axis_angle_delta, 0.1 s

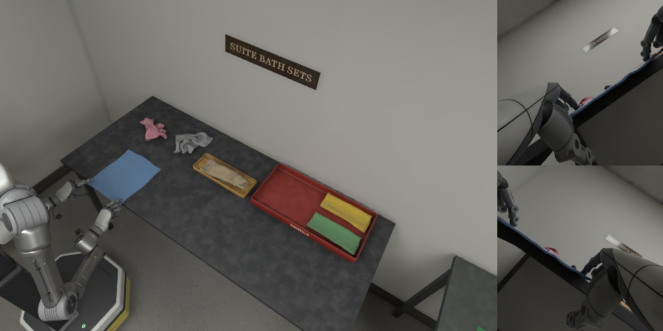R 389 -122 -25, 78 11 -61, 61 9 79, 50, tips 12 9 134, 16 102 135, 7 47 80, -11 43 71. L 388 103 -25, 78 -11 -61, -61 8 -79, 54, tips 11 -5 134, 16 -102 136, 7 -47 80, -11 -43 71. Base. Camera -22 -1105 1433, 55 32 -77, 56 -83 6

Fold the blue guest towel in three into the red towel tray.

right position: 0.3 0.0 0.5; rotation: -0.22 0.97 -0.01 0.2; gripper: 4.5; thumb: 0.1 0.5 0.0; index: 0.0 -0.1 0.0; middle: 0.0 0.0 0.0; ring: 0.0 0.0 0.0
left position: 0.4 -0.1 0.5; rotation: -0.10 0.99 0.08 0.3; gripper: 5.2; thumb: 0.0 -0.3 0.0; index: 0.0 0.0 0.0; middle: 0.0 0.0 0.0; ring: 0.0 0.0 0.0
